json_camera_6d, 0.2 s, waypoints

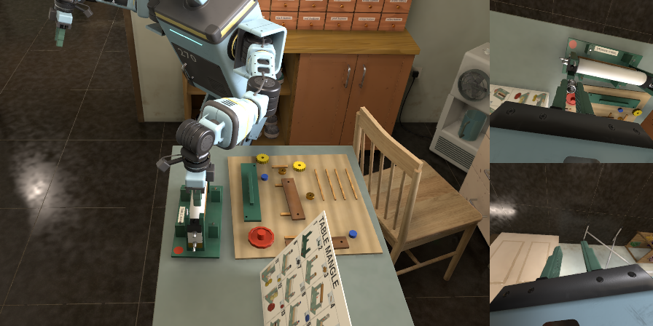R -689 -455 1755, -35 78 51, 38 62 -68, 37. L -126 95 1268, -4 76 65, 1 -65 76, 16. Base. Camera 1128, 4 -76 -65
{"right": {"position": [-0.689, -0.455, 1.755], "rotation": [0.855, 0.041, 0.517, 0.384, 0.619, -0.685], "gripper": 0.037}, "left": {"position": [-0.126, 0.095, 1.268], "rotation": [-0.999, -0.039, -0.017, 0.012, -0.654, 0.756], "gripper": 0.016}, "base": [0.000, 0.000, 0.000]}

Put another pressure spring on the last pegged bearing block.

{"right": {"position": [-0.689, -0.455, 1.755], "rotation": [0.855, 0.041, 0.517, 0.384, 0.619, -0.685], "gripper": 0.037}, "left": {"position": [-0.140, 0.131, 1.299], "rotation": [-0.999, -0.048, -0.006, 0.027, -0.652, 0.758], "gripper": 0.000}, "base": [0.000, 0.000, 0.000]}
